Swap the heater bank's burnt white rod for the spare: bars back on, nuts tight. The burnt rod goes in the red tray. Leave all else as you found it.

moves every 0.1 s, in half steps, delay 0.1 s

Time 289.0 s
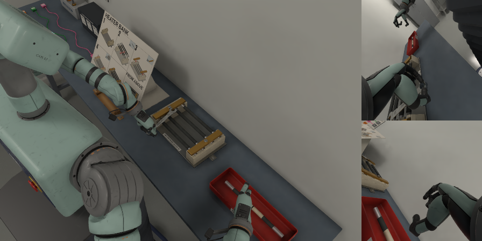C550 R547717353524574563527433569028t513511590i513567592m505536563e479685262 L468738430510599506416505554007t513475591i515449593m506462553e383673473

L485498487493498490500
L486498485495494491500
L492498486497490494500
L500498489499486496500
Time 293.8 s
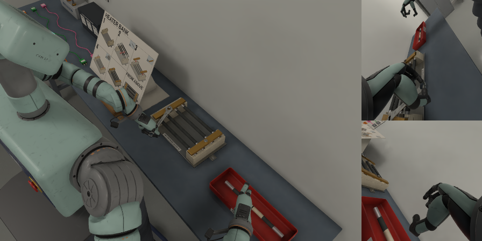C550 R547717353524574563527433569028t513511590i513567592m505536563e479685262 L470739429509599508407506536008t513476591i515449592m506462553e381683467

L498496507
hold
L498498504500498500500
hold
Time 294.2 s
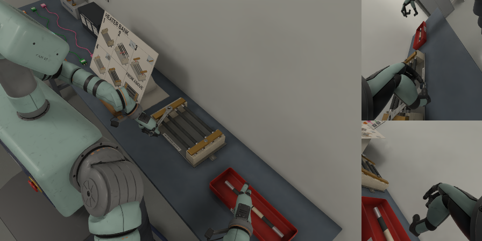C550 R547717353524574563527433569028t513511590i513567592m505536563e479685262 L470739430509599508407506535008t513476591i515449592m506462553e380682468

hold
L484498509500514500500
L468498519500526500500
L461496525500532500500
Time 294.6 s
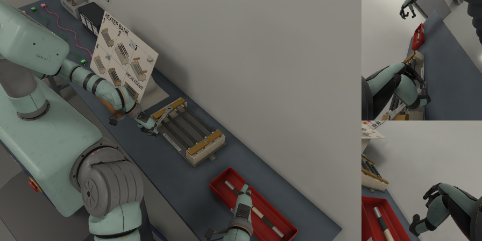C550 R547717353524574563527433569028t513511590i513567592m505536563e479685262 L468739431510599507409506542007t513476591i515449592m506462553e380680469

L461496528500534500500
L461498531499534501500
L463498534499534501500
L466498537500534500500
